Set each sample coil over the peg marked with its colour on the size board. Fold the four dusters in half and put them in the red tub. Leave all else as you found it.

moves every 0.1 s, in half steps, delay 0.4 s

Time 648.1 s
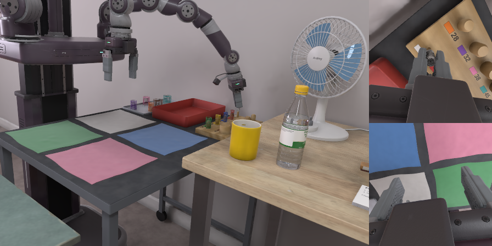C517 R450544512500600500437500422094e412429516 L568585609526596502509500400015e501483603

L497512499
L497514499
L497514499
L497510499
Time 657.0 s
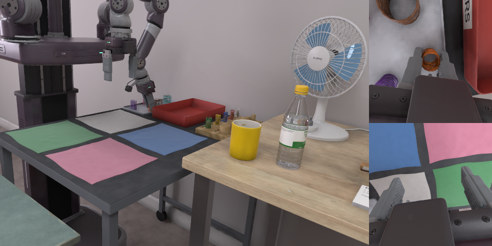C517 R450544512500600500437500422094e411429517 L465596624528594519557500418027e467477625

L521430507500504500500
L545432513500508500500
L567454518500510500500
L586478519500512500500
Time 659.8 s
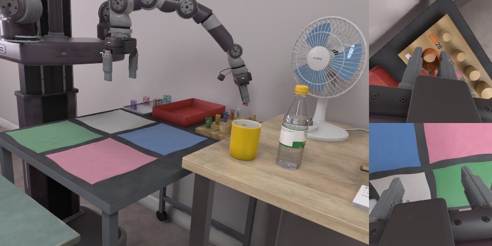C517 R450544512500600500437500422094e411429517 L577577602534594502504501400027e500479599

L496514500
hold
hold
hold
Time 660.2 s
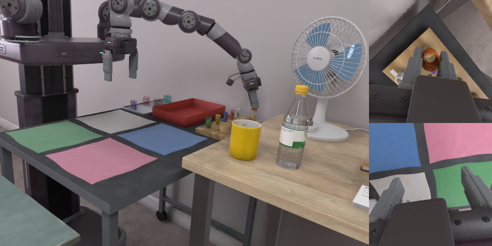C517 R450544512500600500437500422094e411429517 L584581596534594500501500400027e503493596

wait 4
L496496500
L496498500
L496502502
L496504502
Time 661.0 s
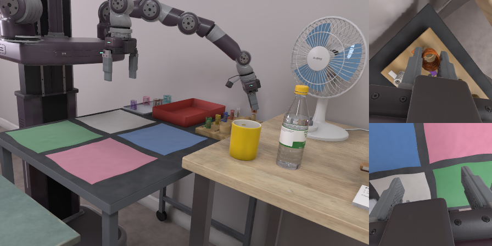C517 R450544512500600500437500422094e411429517 L584583596534594500501500400027e503495596

L496508500
L497510499
L497510499
L496510500
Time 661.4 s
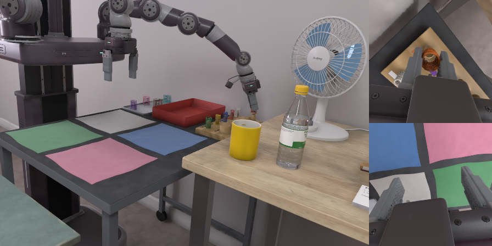C517 R450544512500600500437500422094e411429517 L584583597534594500501500400027e503495596

L496510500
L495512498500502500500
L495512498
L493512499
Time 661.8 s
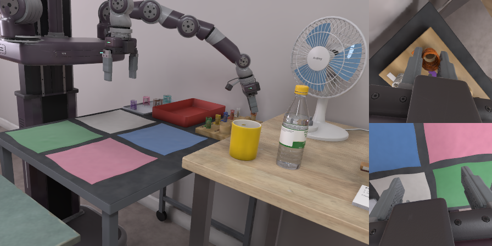C517 R450544512500600500437500422094e411429517 L584586597535594500501500400027e503498596

L493514499
L493516499
L495512498
L495508498
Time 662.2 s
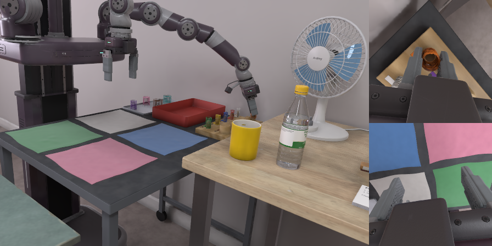C517 R450544512500600500437500422094e411429517 L584589596535594500500500400027e503501596

hold
hold
hold
L494498501500500500507
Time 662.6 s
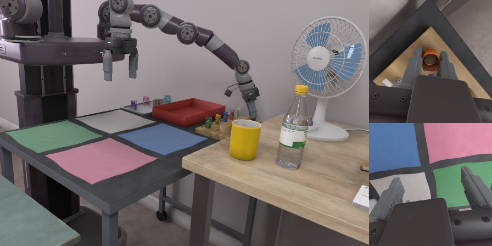C517 R450544512500600500437500422094e411429517 L584592596535594500500500400027e502505596

hold
hold
hold
L497492499
L497484499
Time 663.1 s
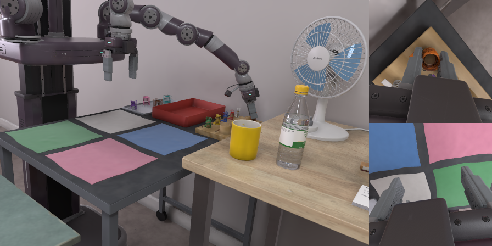C517 R450544512500600500437500422094e411429517 L584593596535594500500500400034e502506596

L496474500
L496464500
L495458498
L497454499
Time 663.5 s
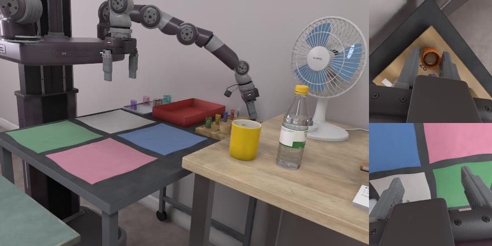C517 R450544512500600500437500422094e411429517 L584592597535594500500500400034e502505596

L497464499
L496480500
L496494500
hold
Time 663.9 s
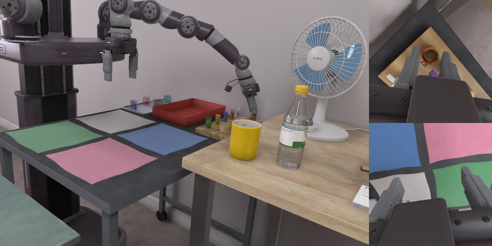C517 R450544512500600500437500422094e411429517 L584586596535594500500500400034e503497596

hold
L488498511500498500500
L477498525501494502500
L466494539499492503500
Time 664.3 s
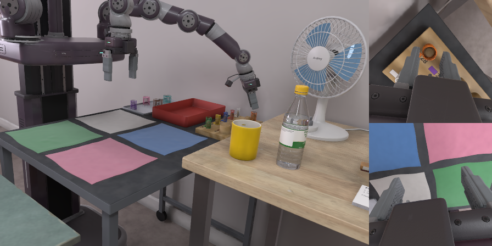C517 R450544512500600500437500422094e411429517 L584581596535594500500500400034e503493596

L455496552498490501500
L442498563500488500500
L433496572501486502500
L426496571500484504500
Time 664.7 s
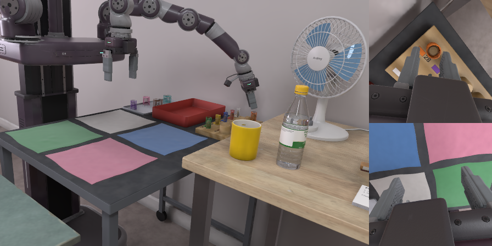C517 R450544512500600500437500422094e411429517 L582582599534594501502501400034e502491597

L421498569500482504503
L419498566501482502500
L418498564501484502500
L413498559500484504500
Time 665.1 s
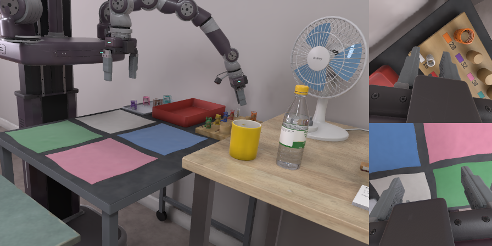C517 R450544512500600500437500422094e411429517 L570581612534594504511500401034e499480604

L412498556500482504500
L409498550499482503500
Re502500499 L407498547499482503500e461478529
L404498544500482504500
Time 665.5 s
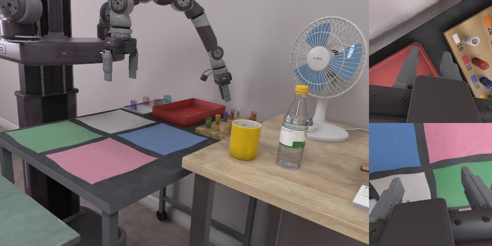C517 R450544512500600500437500422094e411429516 L553581627532595508523500403037e493471612

L403498538500482504503
Re502500499 L400498533499482503500e445488519
Re504500500 L398498529499480503500e430494508
Re504498500 L395498524499480503500e422498501
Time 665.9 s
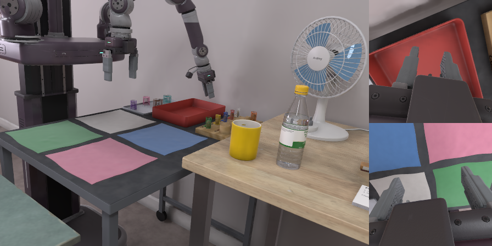C517 R450544512500600500437500422094e411429516 L533581638528595511536500407037e485465619

Re504498500 L395496519499480503500e421498495
Re503496501 L395498513497480504500e421498490
L398498507497480504503e426498486
L411498500497482504500e436496485
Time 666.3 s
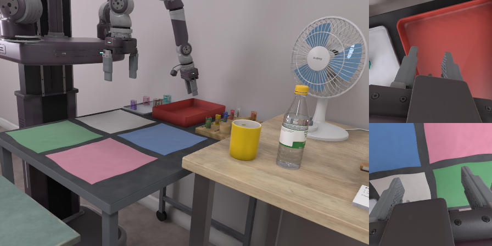C517 R450544512500600500437500422094e412429516 L512581645525596514549500413040e473461623

L424498496499484503500
Re502500499 L428498496499486503500e469488500
Re503500501 L418498488499484503500e483480515
Re500502500 L405500481499480503500e486478525
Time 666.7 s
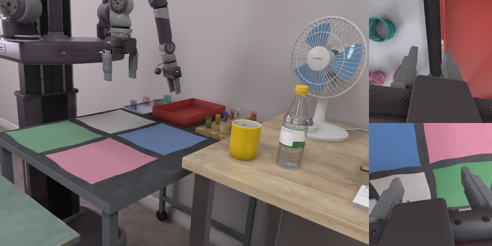C517 R450544512500600500437500422094e412428516 L490581647521596516561500421043e457460621

Re496502502 L401500472497476504500e488482529
Re496502502 L402498462497476504503e489488532
Re496500502 L409500454499478503500e493498535
Re496500502 L419502451499478503500e489508532
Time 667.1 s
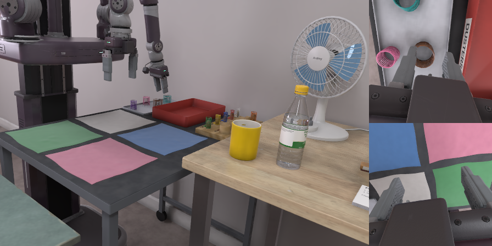C517 R450544512500600500437500422094e412428516 L473581644518597517570500429043e450457621

L435508456499482503500e489518523
L452516464499486503500e493528521
L473522478499492503500e503532523
Re500502500 L489522492e507530519
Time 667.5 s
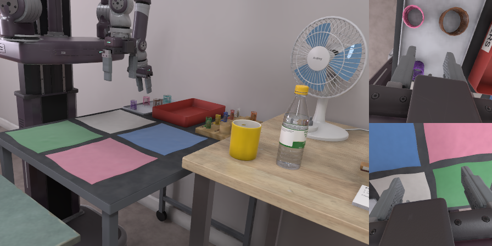C517 R450544512500600500437500422094e412429517 L453580636514597518581499442046e447455628

L497514499e506518512
Le503506505
hold
hold
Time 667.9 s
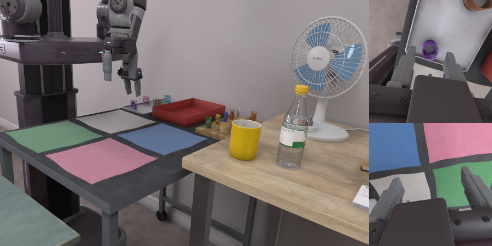C517 R450544512500600500437500422094e411429517 L442584628510598519587500451046e445460634

hold
hold
hold
L501500497
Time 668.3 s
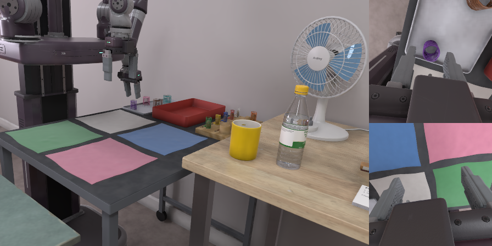C517 R450544513500600500437500422094e411429517 L442586628510598519587500451046e446463635

hold
hold
hold
L500508500
L500518500e508524516
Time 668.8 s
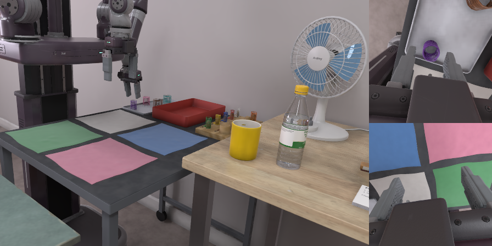C517 R450544512500600500437500422094e411429517 L442586628510598519587500451046e446463635

Re500500500 L499524498e511534521
Re502500499 L499528498e512538523
Re504500498 L499528498e510538520
Re504500498 L499526498e507534514
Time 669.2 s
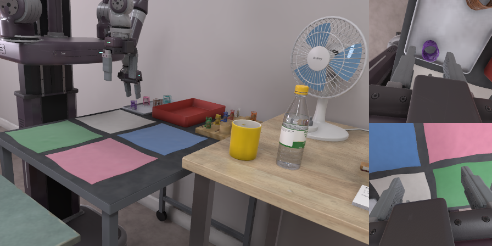C517 R450544512500600500437500422094e411429517 L443587628510598519587501451046e447464635

L499520498
L499512498
L496506497
hold
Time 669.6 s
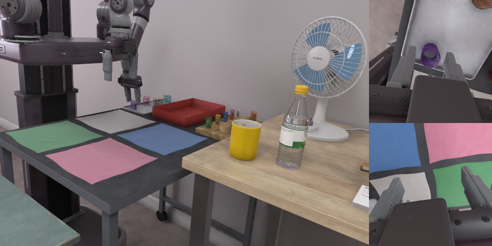C517 R450544513500600500437500422094e411429517 L443593628510598519587500451046e450472639

hold
L500498500500502500497
hold
L499498498500500500497
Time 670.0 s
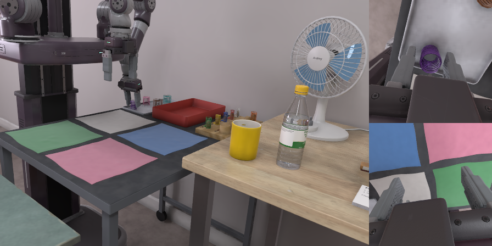C517 R450544512500600500437500422094e412429516 L443596628510598519587501451046e450476640

hold
L497498499500500500497
hold
L499498498500500500497
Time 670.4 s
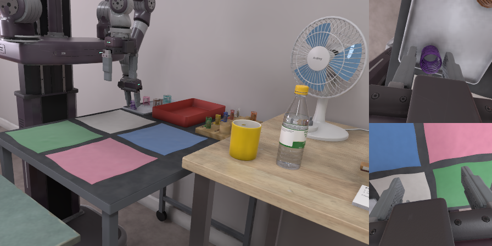C517 R450544512500600500437500422094e412429517 L443596628510598519587501450043e450476640

hold
L499498498499500498497
hold
L498500501500500500497
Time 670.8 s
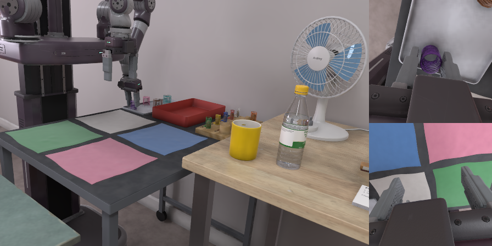C517 R450544512500600500437500422094e412429517 L443596628510598518587501450038e450476640

hold
hold
hold
L499484498500500500497
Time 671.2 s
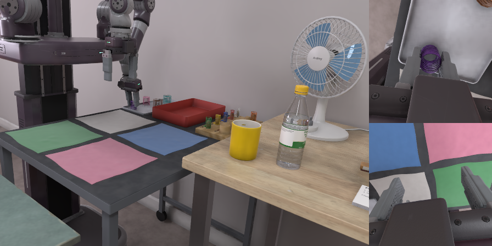C517 R450544512500600500437500422094e412429517 L443596628510598518587500450032e450476641

L499466498
L500450500
L504440504502502499500
L530444520500510500500
L557456538500518500500
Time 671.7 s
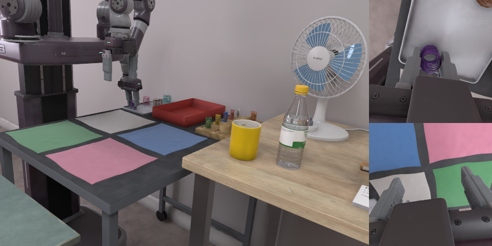C517 R450544513500600500437500422094e412429517 L443595628510598518587500450031e450474640

L579472545500524500500
L589486543500526500500
L591492535500524500500
L595492528499524498500
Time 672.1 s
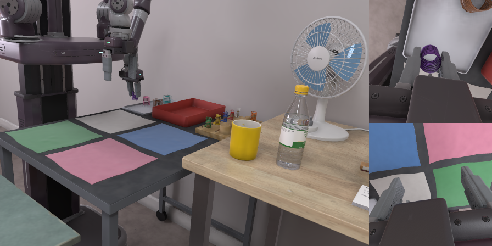C517 R450544512500600500437500422094e412429517 L446583630511598518585500448031e451461637

L595494519499524498500
L598494511499524498500
L598494504499524498500
L600494499499524498500
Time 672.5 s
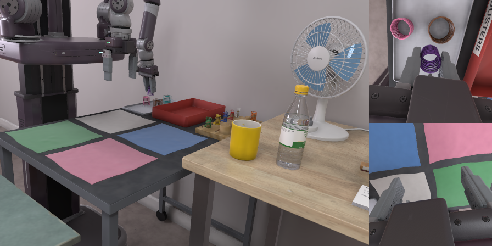C517 R450544513500600500437500422094e411429517 L465580640513598516574501433031e459454633

L598494491502522499500
L597494484502520499500
L596494476499522498500
Re502500499 L596494472499522498500e532518470
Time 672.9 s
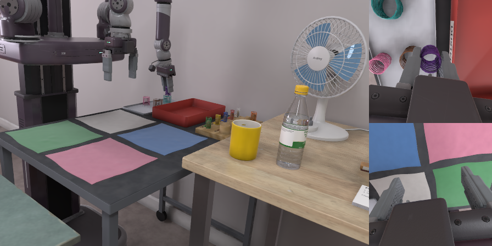C517 R450544512500600500437500422094e411429516 L486579643516598513561500420031e468454629

L596492465499520498500
L593492458502520499500
L590494452502520499500
L587494450499518498500
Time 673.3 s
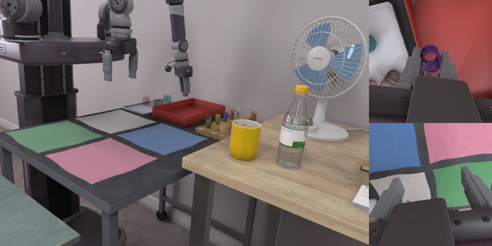C517 R450544512500600500437500422094e411429516 L508578640518598510547500411031e478456624

L582494445499518498500
L578496442499520498500
L576496437499520498500
L574494434499518498500
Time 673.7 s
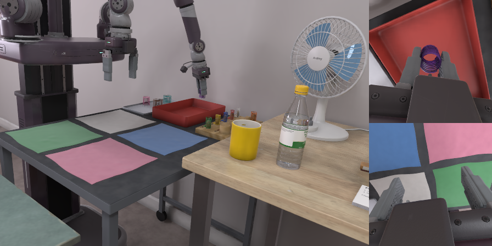C517 R450544512500600500437500422094e412429516 L529577632519598508532501405031e485460616

L570494431499516498500
L567496428499518498497
L563496426499518498500
L560496423499516498500
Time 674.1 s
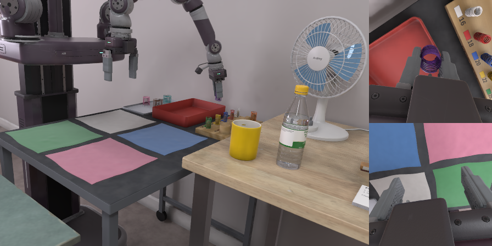C517 R450544512500600500437500422094e411429516 L547577619520598504518501402031e492466609

L555500423499516498500
L548504426499514498500
L536514442499512498500
L522524460499508498500
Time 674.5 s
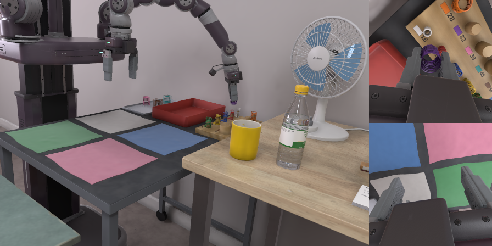C517 R450544512500600500437500422094e411429517 L563576604520598502505501400031e498474600

L509526482
L503522496
L498512501
hold
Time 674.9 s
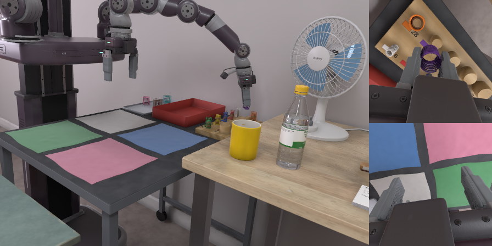C517 R450544512500600500437500422094e411429517 L574578588520598499495500400031e502485592

hold
hold
hold
hold
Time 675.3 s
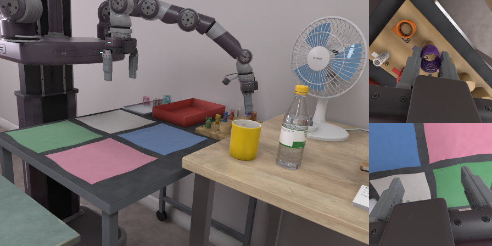C517 R450544512500600500437500422094e411429517 L575583586520598499493500400031e503492590

L496494502
hold
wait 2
L497498499
L497500499
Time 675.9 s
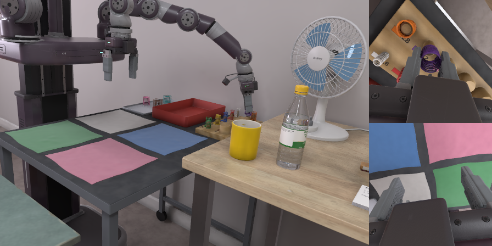C517 R450544512500600500437500422094e411429517 L575583586521598499493500400031e503491590

L496502500
L496504500
L496508500
L497510499
L497512499
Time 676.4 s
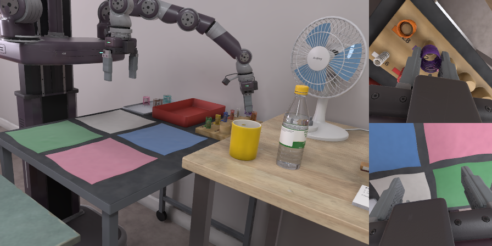C517 R450544512500600500437500422094e411429517 L575583586521598499493500400031e503492590

L497510499
L496510500
L494512501
L496512500
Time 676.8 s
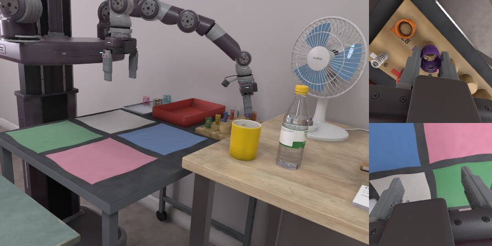C517 R450544512500600500437500422094e411429517 L575585586521598499493500400031e503494590

L496512500
L496514500
L496514500
L496510500
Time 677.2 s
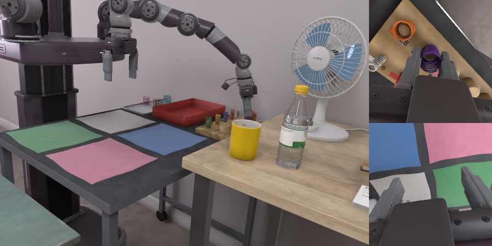C517 R450544512500600500437500422094e411429517 L575588586521598499493500400031e503496590

L496506500
hold
hold
L496498500500500500507
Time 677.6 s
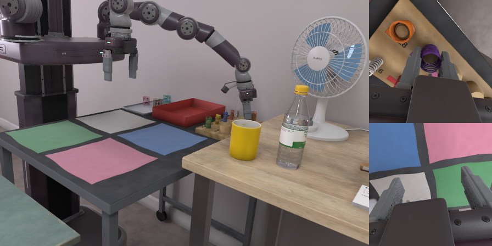C517 R450544512500600500437500422094e411429517 L575591586521598499493500400031e503500590

hold
hold
hold
L497494499
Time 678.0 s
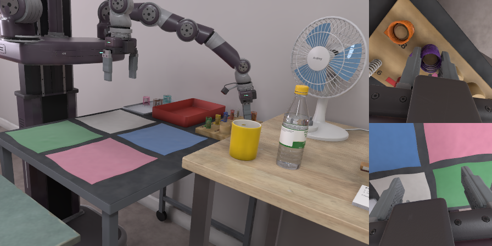C517 R450544512500600500437500422094e411429517 L575593586521598499493500400031e503502591

L497488499
L497480499
L496468500
L496460500
